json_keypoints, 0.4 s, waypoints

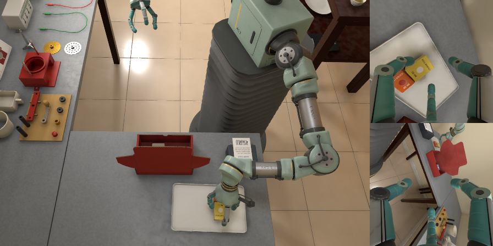R 434 -278 274, 11 87 -47, 87 14 48, 89, tips 0 -53 147, 45 26 147, -45 26 147. L 432 554 82, 18 37 -91, 41 82 41, 78, tips 0 47 147, 41 -24 147, -41 -23 146. Base. Camera 697 699 1236, -21 -42 -88, -92 39 4
{"right": {"points": [420.0, -383.2, 330.8, 386.7, -286.0, 248.4, 480.9, -270.5, 300.0], "thumb": [0.0, -52.6, 146.8], "index": [45.0, 26.3, 146.8], "middle": [-45.0, 26.2, 146.8]}, "left": {"points": [409.9, 510.2, 191.9, 451.7, 594.2, 102.4, 411.7, 513.8, 62.2], "thumb": [0.0, 47.3, 146.6], "index": [40.8, -23.5, 146.9], "middle": [-41.0, -23.4, 146.3]}, "base": [0.0, 0.0, 0.000]}

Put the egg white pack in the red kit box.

{"right": {"points": [419.8, -383.2, 330.9, 386.2, -286.0, 248.4, 481.0, -270.4, 300.3], "thumb": [0.0, -52.3, 146.7], "index": [45.3, 26.5, 146.8], "middle": [-45.3, 26.5, 146.8]}, "left": {"points": [409.9, 509.8, 139.8, 451.7, 593.8, 50.3, 411.7, 513.4, 10.2], "thumb": [0.0, 47.4, 146.6], "index": [41.0, -23.8, 146.9], "middle": [-41.2, -23.7, 147.1]}, "base": [0.0, 0.1, 0.000]}
